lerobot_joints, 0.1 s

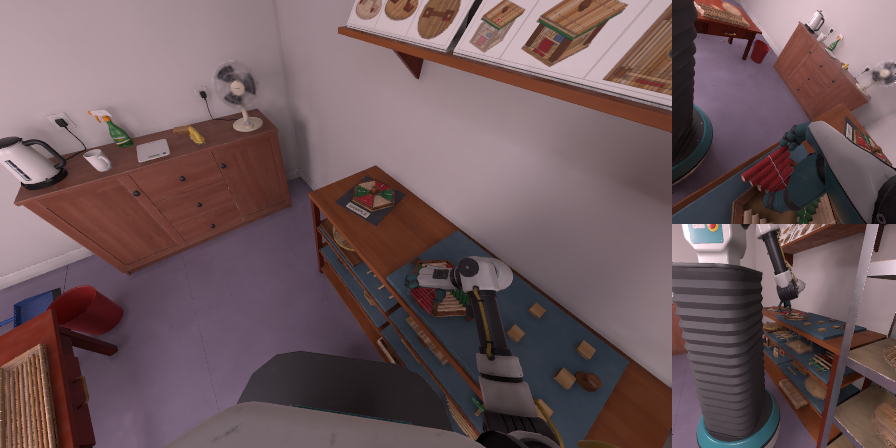R joints 4 20 103 54 -89 -61, 396 -232 873, 0 0 -100, 34 94 0, 71, tips 15 3 125, 24 88 125, 5 90 125, -10 43 56, -22 42 51. Torso joints 460. Base. Camera 68 4 1559, 65 8 -76, 12 -99 0
{"j1.pos": 4.2, "j2.pos": 20.0, "j3.pos": 103.0, "j4.pos": 53.8, "j5.pos": -89.2, "j6.pos": -60.6, "grip.pos": 74, "thumb_x.pos": 14.9, "thumb_y.pos": 2.7, "thumb_z.pos": 124.9, "index_x.pos": 24.5, "index_y.pos": 87.7, "index_z.pos": 125.4, "middle_x.pos": 5.3, "middle_y.pos": 89.6, "middle_z.pos": 125.2, "ring_x.pos": -10.0, "ring_y.pos": 43.2, "ring_z.pos": 55.7, "little_x.pos": -21.9, "little_y.pos": 41.7, "little_z.pos": 50.5, "t1.pos": 459.9, "forward.pos": 0.0, "left.pos": 0.0, "turn_left.pos": 0.0}

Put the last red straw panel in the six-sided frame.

{"j1.pos": 3.7, "j2.pos": 18.2, "j3.pos": 101.1, "j4.pos": 52.0, "j5.pos": -88.0, "j6.pos": -62.6, "grip.pos": 58, "thumb_x.pos": 15.0, "thumb_y.pos": 14.9, "thumb_z.pos": 124.6, "index_x.pos": 21.8, "index_y.pos": 80.7, "index_z.pos": 125.4, "middle_x.pos": 7.2, "middle_y.pos": 84.4, "middle_z.pos": 125.1, "ring_x.pos": -10.2, "ring_y.pos": 43.5, "ring_z.pos": 55.5, "little_x.pos": -21.5, "little_y.pos": 41.7, "little_z.pos": 50.5, "t1.pos": 459.9, "forward.pos": 0.0, "left.pos": 0.0, "turn_left.pos": 0.0}
